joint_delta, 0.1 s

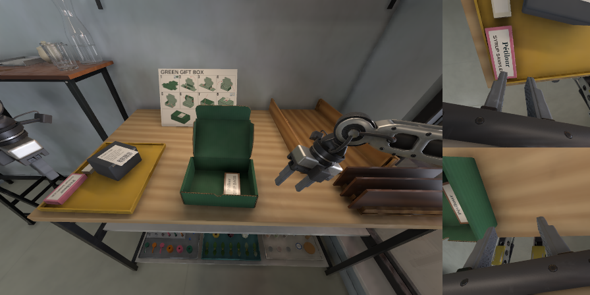R joints 90 66 -97 117 -81 67 -128, 388 -201 88, 2 35 -94, -6 -94 -35, 60. L joints 103 81 -104 87 92 -89 -16, 405 502 119, -1 0 -100, -38 -92 1, 28. Torso joints 388. Base. Head 0 40. Camera 125 0 450, 76 0 -64, 0 -100 0

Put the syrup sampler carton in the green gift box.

R502500501501502502501500 L510484463454509530555500 T498 B500500500 E501500
